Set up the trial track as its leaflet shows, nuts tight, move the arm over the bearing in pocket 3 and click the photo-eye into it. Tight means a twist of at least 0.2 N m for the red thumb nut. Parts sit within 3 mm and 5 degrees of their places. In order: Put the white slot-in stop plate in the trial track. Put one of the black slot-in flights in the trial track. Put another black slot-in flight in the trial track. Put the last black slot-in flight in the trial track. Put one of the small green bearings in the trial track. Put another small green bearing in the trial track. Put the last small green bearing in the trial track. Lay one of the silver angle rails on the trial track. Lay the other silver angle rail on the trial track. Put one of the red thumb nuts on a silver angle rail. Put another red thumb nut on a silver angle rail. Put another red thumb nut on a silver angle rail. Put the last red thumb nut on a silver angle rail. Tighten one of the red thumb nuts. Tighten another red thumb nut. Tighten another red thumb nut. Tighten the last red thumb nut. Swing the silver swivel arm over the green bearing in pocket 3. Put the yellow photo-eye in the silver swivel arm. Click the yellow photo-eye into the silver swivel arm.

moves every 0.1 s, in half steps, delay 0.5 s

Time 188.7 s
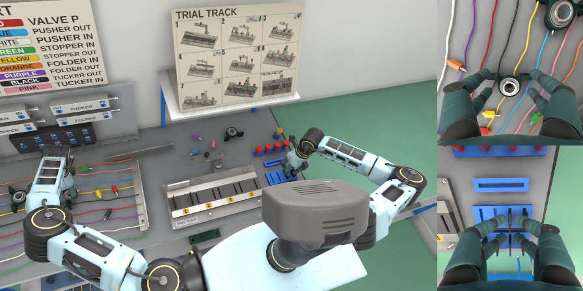C557 R615762389500600500595500531012t519486631i519514631m481514631r481486631e669684339 L405764350484598487436500577063t519540631i519460631m481460631r481540631e437676292

R501534497
R501524497
hold
R501504497
hold
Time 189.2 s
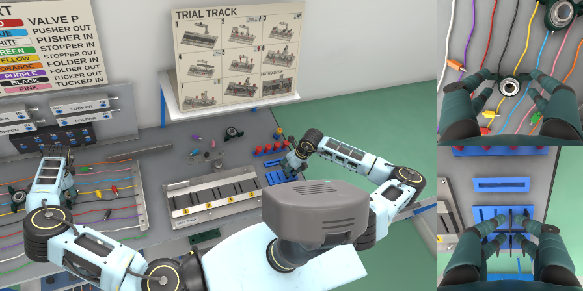C557 R614764389500600500595500531012t519486631i519514631m481514631r481486631e669686340 L405764349484598487436500577063t519540631i519460631m481460631r481540631e437676292

hold
hold
Rt500505500i500496500m500495500r500504500
hold
